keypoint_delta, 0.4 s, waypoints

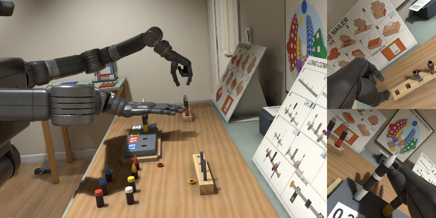R -46 328 1041, 46 89 0, 89 -46 1, 30, tips 56 104 75, 26 143 97, 5 154 102, -17 145 98, -40 123 85. L 58 232 1351, 0 100 0, -100 0 0, 13, tips 15 -27 125, 15 -67 125, 6 -43 74, -10 -40 66, -21 -39 60. Base. Camera 371, -2 24 97, 100 10 0

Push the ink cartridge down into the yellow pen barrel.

R500500500505498500497502500t499500500i500500500m500499501r500500500l500499501 L500500500504500500495500500t500500500i500500500m500500500r500500500l500500499 B500500500
